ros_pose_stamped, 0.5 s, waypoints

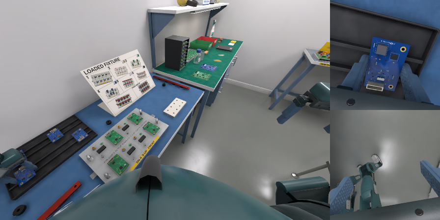R 266 -446 269, 0 0 -100, -39 -92 1, 110. L 298 562 19, 1 0 -100, -77 64 0, 51. Base. Camera 110 -8 532, 70 -7 -72, -10 -99 0
right_pose: {position: {x: 0.2660, y: -0.4459, z: 0.2686}, orientation: {x: 0.980, y: -0.197, z: -0.002, w: 0.002}}
right_gripper: {position: 0.1100}
left_pose: {position: {x: 0.2979, y: 0.5620, z: 0.0187}, orientation: {x: -0.422, y: 0.907, z: -0.001, w: 0.003}}
left_gripper: {position: 0.0512}
base: {forward: 0.0000, left: 0.0000, turn_left: 0.000}

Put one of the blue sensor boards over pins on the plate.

right_pose: {position: {x: 0.2660, y: -0.4458, z: 0.2687}, orientation: {x: 0.980, y: -0.197, z: -0.003, w: 0.001}}
left_pose: {position: {x: 0.3026, y: 0.5429, z: 0.0415}, orientation: {x: -0.422, y: 0.907, z: -0.001, w: 0.003}}
left_gripper: {position: 0.0414}
base: {forward: 0.0001, left: -0.0001, turn_left: 0.000}
